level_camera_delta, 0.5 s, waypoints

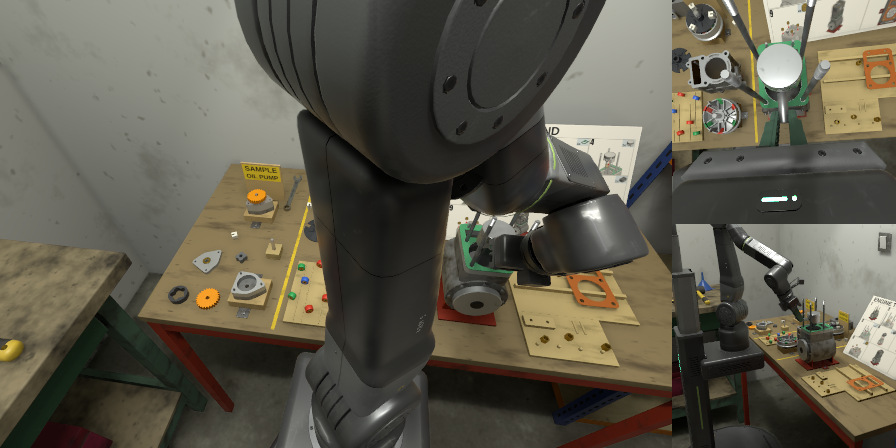R 303 467 353, 6 87 49, 99 1 -13, 13. Base. Head 9 46. Camera 1517, 0 72 70, 100 0 0

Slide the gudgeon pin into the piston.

R502501512500500499487 E499499
